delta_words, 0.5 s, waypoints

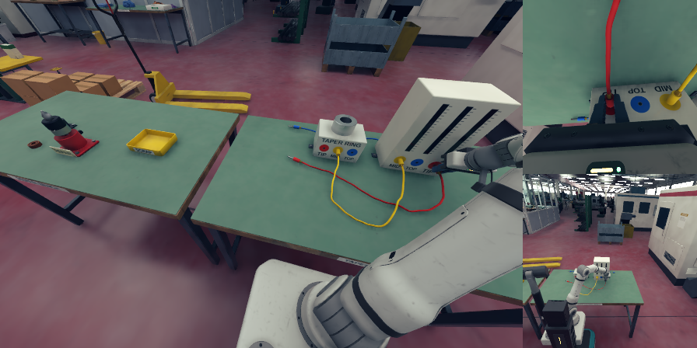R 645 464 424, 12 86 50, -97 0 24, 14. Base. Camera 1308, 0 76 66, 100 0 0

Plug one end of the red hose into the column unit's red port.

R right 6 away 22 tipaway 1 tipright 1 close 13 B500500500
